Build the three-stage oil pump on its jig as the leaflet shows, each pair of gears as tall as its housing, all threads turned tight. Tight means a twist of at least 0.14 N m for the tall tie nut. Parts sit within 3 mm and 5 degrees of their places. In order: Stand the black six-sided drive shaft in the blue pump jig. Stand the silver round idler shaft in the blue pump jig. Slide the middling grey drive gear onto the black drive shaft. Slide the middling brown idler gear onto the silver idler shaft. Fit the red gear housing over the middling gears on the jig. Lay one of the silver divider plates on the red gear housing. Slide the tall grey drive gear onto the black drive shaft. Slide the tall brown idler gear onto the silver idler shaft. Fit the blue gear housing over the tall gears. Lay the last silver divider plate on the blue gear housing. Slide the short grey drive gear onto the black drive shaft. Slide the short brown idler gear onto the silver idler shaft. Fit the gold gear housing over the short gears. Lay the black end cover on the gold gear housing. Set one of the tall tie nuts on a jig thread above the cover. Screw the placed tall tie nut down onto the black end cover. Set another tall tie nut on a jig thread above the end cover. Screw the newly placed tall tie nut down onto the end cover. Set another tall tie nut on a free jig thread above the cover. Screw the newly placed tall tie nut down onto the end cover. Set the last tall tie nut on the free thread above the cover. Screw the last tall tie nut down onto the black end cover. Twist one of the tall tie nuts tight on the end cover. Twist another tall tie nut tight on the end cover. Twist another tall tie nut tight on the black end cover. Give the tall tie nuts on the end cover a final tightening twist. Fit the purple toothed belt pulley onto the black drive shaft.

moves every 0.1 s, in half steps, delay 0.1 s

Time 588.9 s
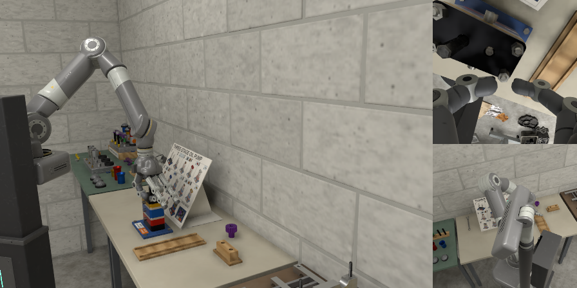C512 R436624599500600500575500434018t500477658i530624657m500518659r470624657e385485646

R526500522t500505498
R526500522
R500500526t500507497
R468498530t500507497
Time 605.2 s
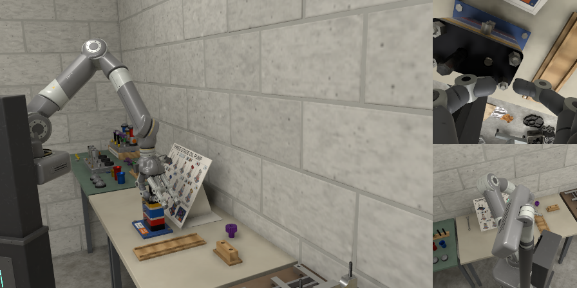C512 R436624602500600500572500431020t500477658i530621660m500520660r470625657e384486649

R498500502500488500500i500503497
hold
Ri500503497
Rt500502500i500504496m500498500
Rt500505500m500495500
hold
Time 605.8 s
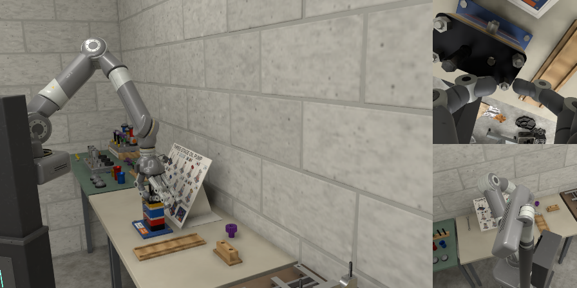C512 R436624602500600500577500436019t500477658i530620661m500520660r470625657e383485647

Rt500504500m500495500
Rt500504500m500495500
Rt500498500m500499500
Rt500503497i500504497m500494496r500498502
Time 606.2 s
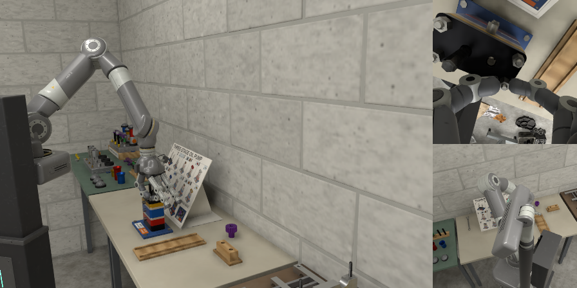C512 R436624602500600500577500436010t500482658i530620661m500515661r470625657e383485648

Rt500508494i500500499m500486491r500493506
R500500500500502500500t500513492i500496503m500479487
R500500498500512500500i500492506r500492506
R500498498500526500500t500513493i500492506m500480488r500492506
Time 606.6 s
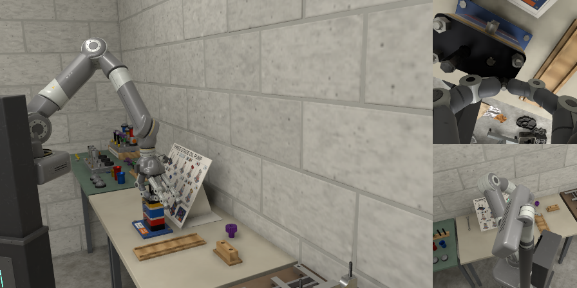C512 R436625602500600500576500435007t500483657i530618662m500513659r470619662e384485648

R500498498500534500500i500492506r500492506
R500500498500536500500i500492505r500492505
R500500498500536500500i500492505r500492505
R500500498500534500500t500513493i500492505r500492505
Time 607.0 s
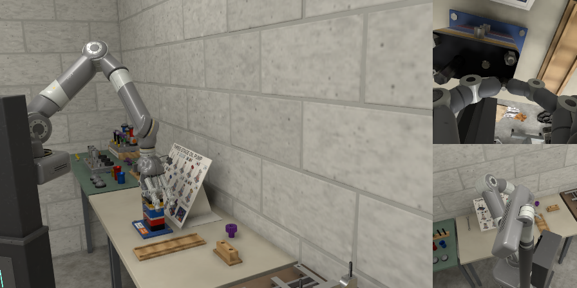C512 R436625602500600500557500418007t500483657i530608670m500512659r470608669e383487651

R500500498500522500500i500492505r500492505
hold
hold
hold
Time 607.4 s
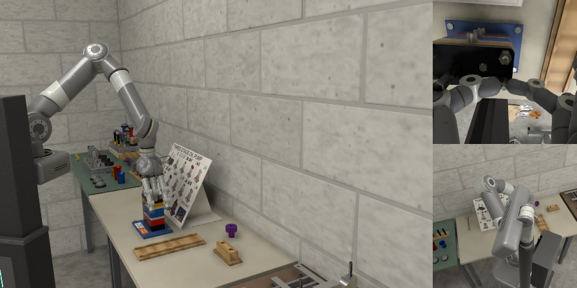C512 R436625602501600500545499411007t500483657i530599675m500512659r470600674e383489653

Rt500509496m500485492
Rt500503499m500495498
Rt500499500i500501500m500501500r500501500
Rt500498500m500502500
Rt500497499m500503499
Rt500496500i500501499m500505500r500501499
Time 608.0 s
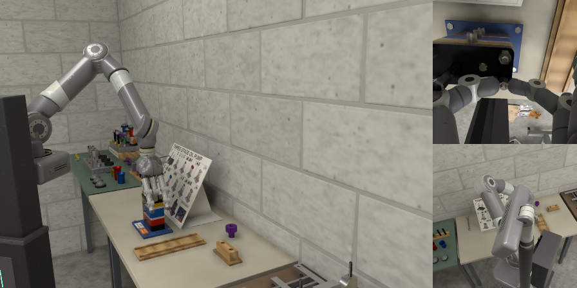C512 R436624602500600500545499411010t500480657i530600675m500514660r470601674e383489653

Rt500494501i500508495m500507500r500509494
Rt500494501i500518488r500511493
Ri500516489r500514491
Rr500513491
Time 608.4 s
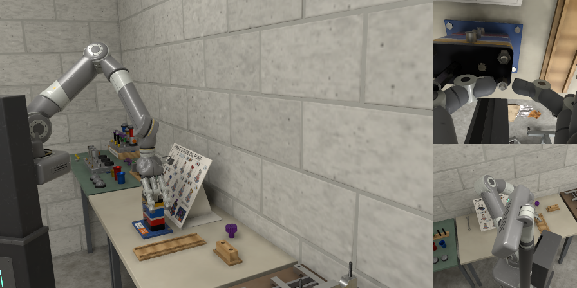C512 R436625602500600500545500411020t500476658i530605672m500520659r470605671e384489653

Ri500505496r500510492
Ri500506495m500500501r500506495
Ri500505496r500505496
Ri500505496r500505496
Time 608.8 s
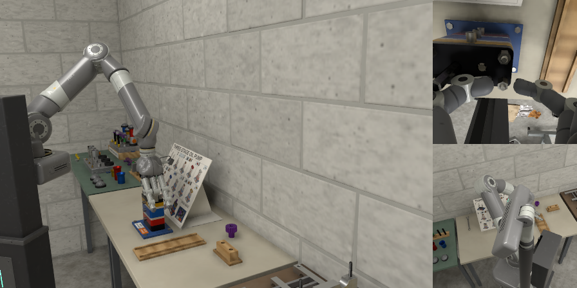C512 R436625602500600500545500411025t500473658i530618663m500522660r470619662e384489653

Rt500501500i500505496r500504496
R500500500500498500500i500504496
R500500500500486500500t500503499i500502498m500496498r500500499
R500500500500472500500t500505498i500497502m500493497r500494505
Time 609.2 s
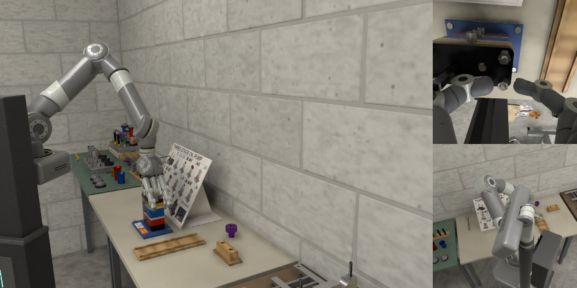C512 R436625602500600500546500411025t500473658i530623659m500522660r470624658e384489653

R500498500500466500500t500507498i500492506m500491496r500492506
R500498500500466500500t500502501i500502498m500502501r500503498
R498500502500466500500
R500500500500466500500
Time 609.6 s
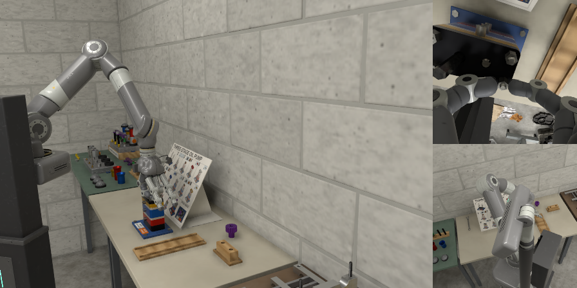C512 R436625602500600500566500425013t500478657i530619661m500515658r470619661e384486649

R500500500500466502500e502494490
R500500500500466500500
R500500502500466500500
R500498500500466500500
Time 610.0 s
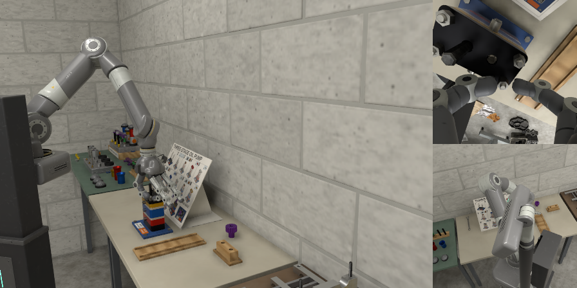C512 R436625602500600500584500445019t500478658i530624657m500520660r470625657e384484646

R500500500500466500500
R500500502500466500500
R498500500500466500500
R498500500500468500500
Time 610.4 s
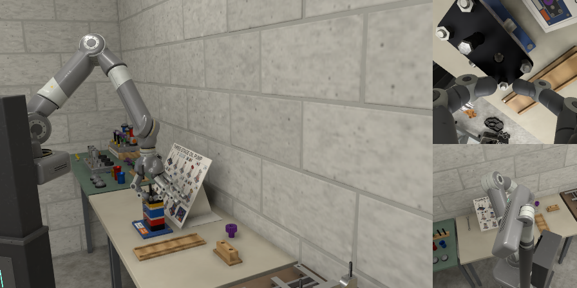C512 R436625602500600500595500470019t500478658i530624657m500520660r470625657e384481642

R500500500500468500500
R500500500500472500500
R500500500500484500500
hold
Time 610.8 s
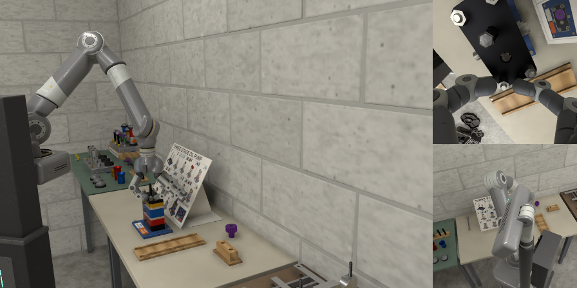C512 R436625602500600500600500494019t500478658i530624657m500520660r470625657e384479638

hold
Rt500505500m500496500
hold
Rm500495500
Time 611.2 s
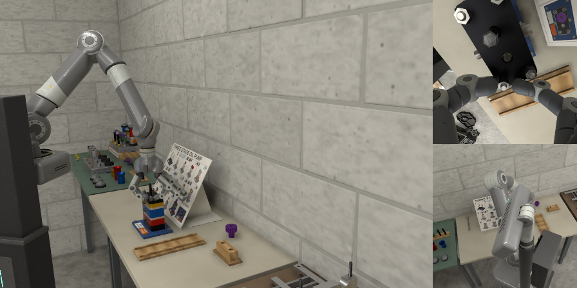C512 R436625602500600500600500496016t500479658i530624657m500518660r470625657e384479637

Rt500499500m500495501
hold
Rt500500499m500499499
Rt500507496i500496503m500492494r500497502
Rt500512494i500494505m500485490r500494505
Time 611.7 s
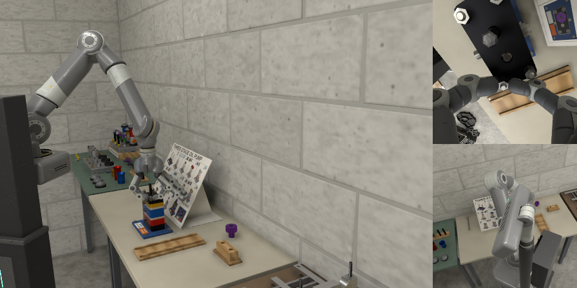C512 R436625602500600500600500496011t500480658i530624657m500514660r470625657e384479637

R500498500500502500500t500514492i500492506m500480487r500493506
R502498500500516500500t500512493i500492506m500481488r500492506
R502498500500528500500t500513493i500492506m500480488r500492506
R502498500500532500500i500492505r500492506
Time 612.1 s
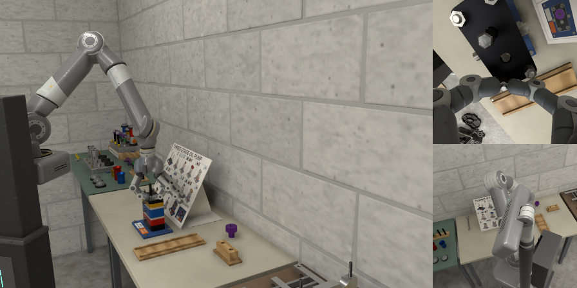C512 R436625602500600500599500487007t500483657i530615664m500513659r470616664e384480638

R502498500500534500500i500492505r500492505
R502498500500536500500i500492505r500492505e500514526
R502500500500534500500i500493504r500492505
R502500498500534500500i500493504r500492505
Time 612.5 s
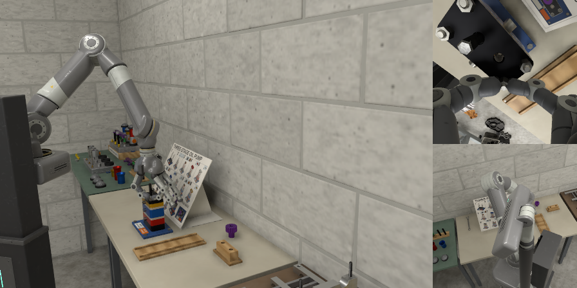C512 R436625602500600500593500462007t500482657i530605670m500513659r470606671e384482642

R502498498500534500500i500493504
R502500500500534502500
R502500500500534502500i500494503
R502500498500534500500
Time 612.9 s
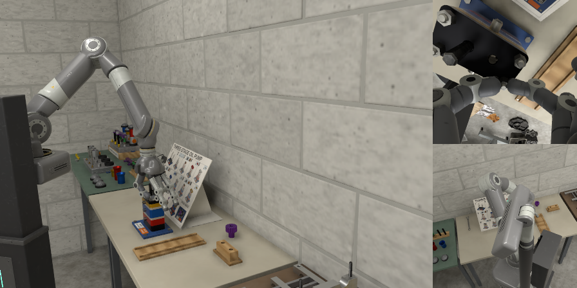C512 R436625602500600500580500440007t500482657i530598675m500513659r470599675e384484646

R502500498500532500500
R502500498500520500500
hold
hold
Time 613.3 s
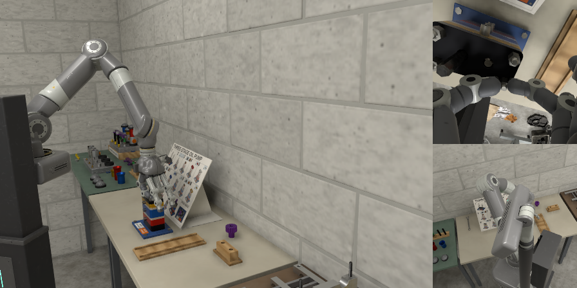C512 R436624602500600500568500427008t500482657i530595676m500513660r470599675e384486649

R500500500500500500500m500479486
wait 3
Rt500511495m500482489
Rt500504498m500493496
Rt500499500m500501500
Rt500498500m500502500
